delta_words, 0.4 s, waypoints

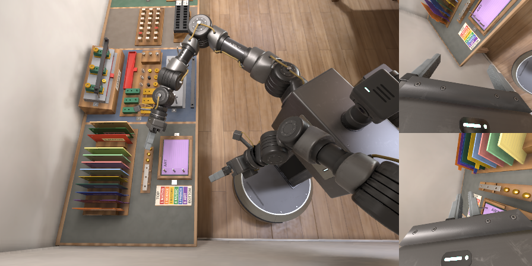R -240 890 314, -34 41 -85, -38 76 53, 15. L 60 779 176, -60 78 -15, 68 61 41, 110. Base. Camera 1063, -3 92 38, 100 3 0

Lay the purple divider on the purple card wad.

R left 56 up 18 near 94 tipaway 14 cw 19 tipleft 18 L right 0 B500500500
